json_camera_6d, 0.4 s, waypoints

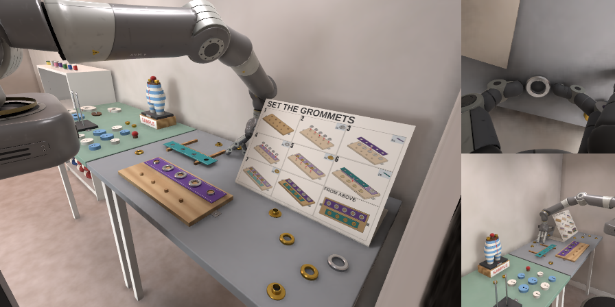R 113 20 1005, -2 91 41, -90 -20 40, 47, tips 0 -36 158, 30 125 157, 0 34 160, -30 125 157. Camera 435, 1 -91 -41
{"arm": {"position": [0.113, 0.020, 1.005], "rotation": [-0.444, 0.361, -0.820, -0.896, -0.198, 0.399], "gripper": 0.047, "thumb": [0.000, -0.036, 0.158], "index": [0.030, 0.125, 0.157], "middle": [0.000, 0.034, 0.160], "ring": [-0.030, 0.125, 0.157]}}

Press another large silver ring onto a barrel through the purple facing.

{"arm": {"position": [0.112, 0.020, 1.005], "rotation": [-0.444, 0.362, -0.820, -0.896, -0.197, 0.398], "gripper": 0.038, "thumb": [0.000, -0.032, 0.158], "index": [0.030, 0.124, 0.157], "middle": [0.000, 0.028, 0.160], "ring": [-0.030, 0.125, 0.157]}}
